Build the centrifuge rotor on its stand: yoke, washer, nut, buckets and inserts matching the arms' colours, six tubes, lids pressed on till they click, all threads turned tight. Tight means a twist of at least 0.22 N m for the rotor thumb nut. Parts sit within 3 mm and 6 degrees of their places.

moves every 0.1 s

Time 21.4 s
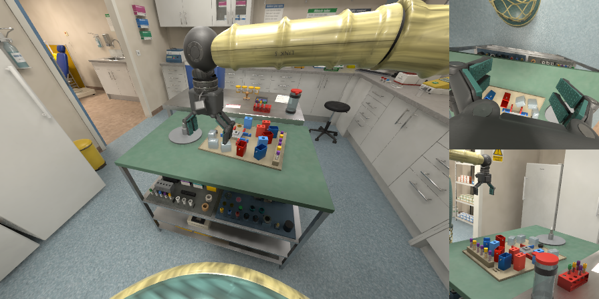C538 R486566351500600500408500539112e598505309 E523538

hold
hold
R500501500e500498501
Re501495502
Re501492504
Re501490504
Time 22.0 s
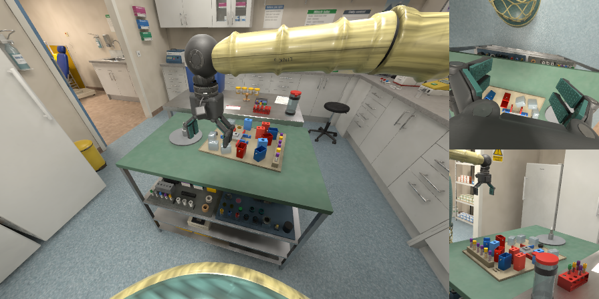C538 R486571351500600500408500539112e598507310 E523538

Re501489504
Re501488505
Re501487505
Re501488505
Re500490504
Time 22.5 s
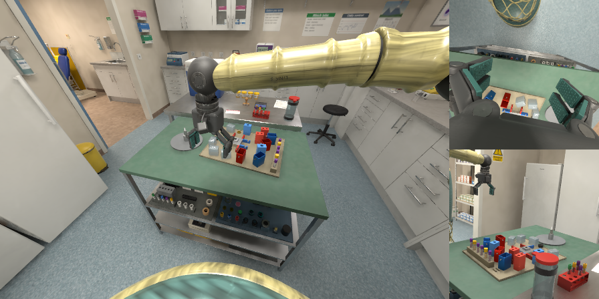C538 R486581352500600500408500539112e599511313 E523538

Re500491503
R500499499e500492503
Re500494502
hold
hold
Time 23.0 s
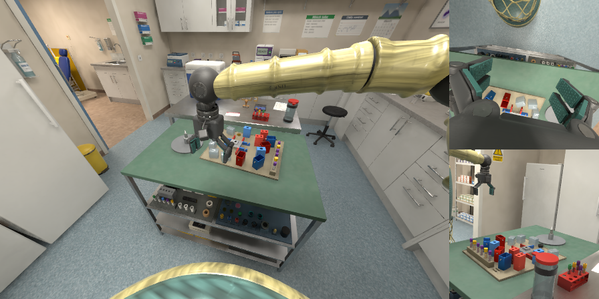C538 R486585351500600500408500539112e599512314 E523538

hold
hold
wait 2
B501500504
B503500512
B505500522
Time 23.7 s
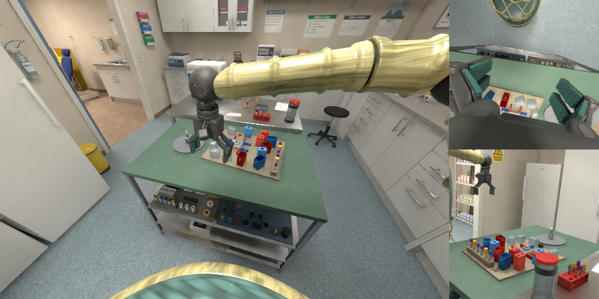C538 R486585351500600500408500539112e599512314 E523538

R498500501 B507500532
B509500542
B510501551
B512501558
B514501564
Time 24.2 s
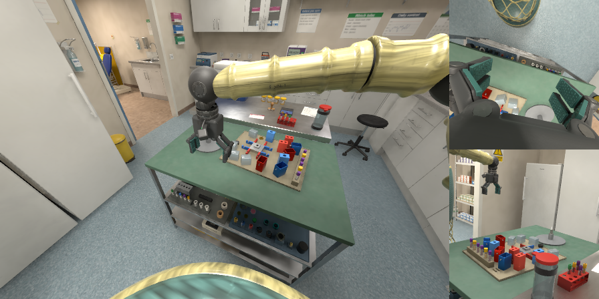C538 R485585351500600500408500539112e598512314 E523538

R499500501 B516501570
B516501575
R498500500 B517501578
B518501581
B518501582
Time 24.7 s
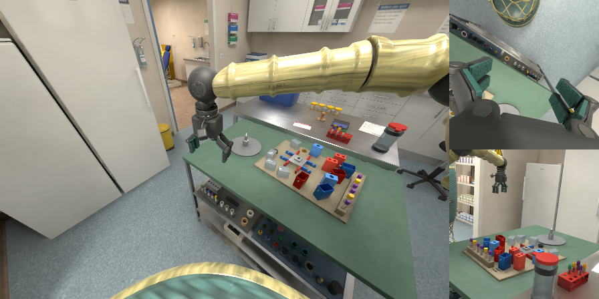C538 R485585351500600500408500539112e598512314 E523538

B517501581
B517501579
B517501576
R500500500 B516501572
B514501566
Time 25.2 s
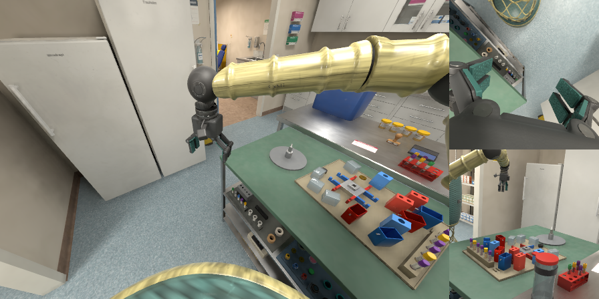C538 R485585351500600500408500539112e598512314 E523538

B513501559
B511501551
B509501542
R501500499 B507501533
B506501524
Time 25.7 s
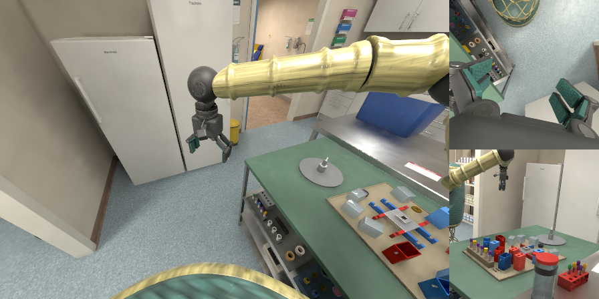C538 R485585351500600500408500539112e598512314 E523538

B503501514
R502500500
hold
hold
hold
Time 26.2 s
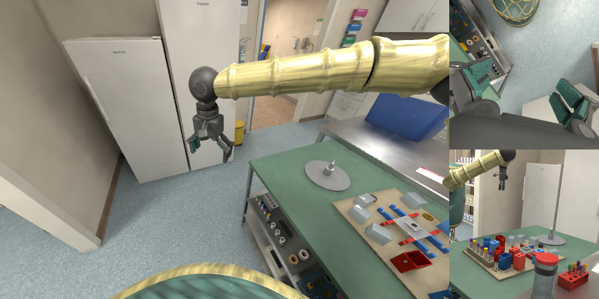C538 R486585351500600500408500539112e599512314 E523538

R499500501
hold
hold
hold
hold
E494500
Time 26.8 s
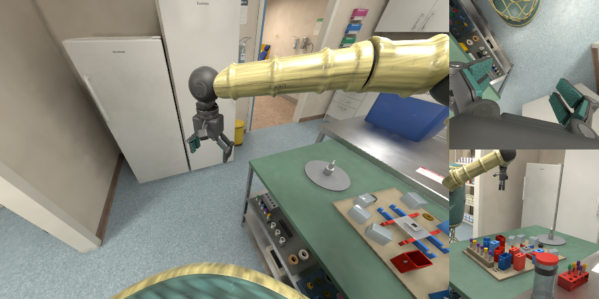C538 R486585351500600500408500539112e599512314 E523538

E473501
E441502
E410504
E392504
E395504
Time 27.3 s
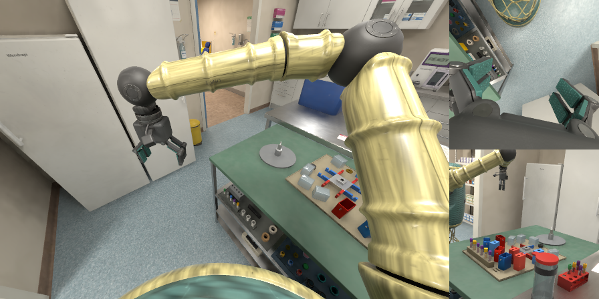C539 R441585338500600500400500502112e560512345 E502539

E418503
E451502
hold
hold
hold
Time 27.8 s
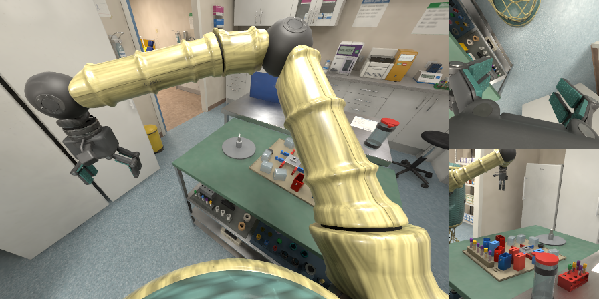C539 R418585323500600500402500479112e533512356 E489540

hold
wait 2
R502500501
R505500502500501500500
R510500505500502500500
R515499507500502500500
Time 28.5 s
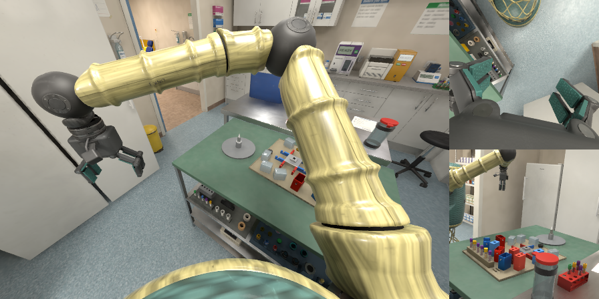C539 R421585324500600500402500481112e535512357 E488540

R521499509500503500500
R525500511500504500500
R530500514500504500500
R535500517500505500492
R541500519500506499500
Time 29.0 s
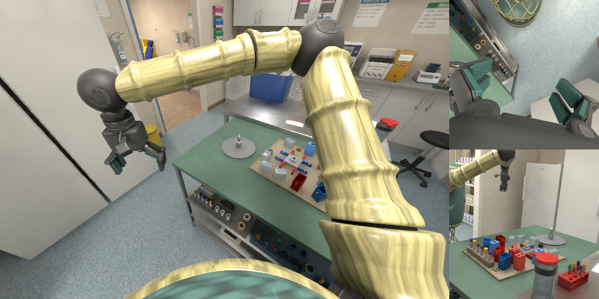C539 R437585332499600500401499489108e551512358 E488540

R546500521500507499487
R549499523500508500500
R551499524500508500500
R552500524500508499497
R551500524500507499500
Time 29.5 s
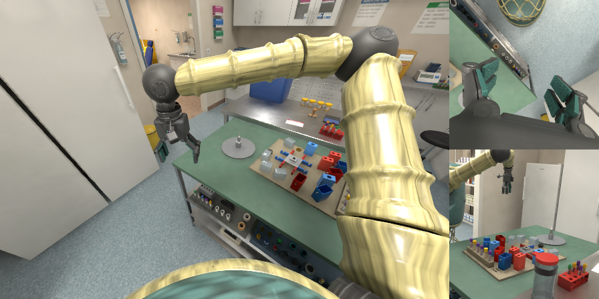C539 R464585344499600500400499504096e580515356 E488540

R550499524500507499500
R551500524500508499500
R551500524500508499500
R551500524500508499500
R551499524500508499500
